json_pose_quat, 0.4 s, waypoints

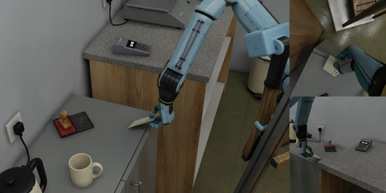R 495 409 66, 60 44 -67, -54 -39 -74, 0, tips 16 40 123, 21 53 124, 4 50 124, -12 49 121, -28 51 109. Camera -557 971 1103, 71 -35 -61, -44 -90 1
{"arm": {"position": [0.495, 0.409, 0.066], "rotation": [0.364, -0.815, 0.413, -0.182], "gripper": 0.000, "thumb": [0.016, 0.040, 0.123], "index": [0.021, 0.053, 0.124], "middle": [0.004, 0.050, 0.124], "ring": [-0.012, 0.049, 0.121], "little": [-0.028, 0.051, 0.109]}}

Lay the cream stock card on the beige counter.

{"arm": {"position": [0.508, 0.411, 0.094], "rotation": [0.363, -0.815, 0.413, -0.182], "thumb": [0.016, 0.050, 0.119], "index": [0.021, 0.048, 0.123], "middle": [0.004, 0.048, 0.122], "ring": [-0.012, 0.048, 0.121], "little": [-0.027, 0.052, 0.109]}}
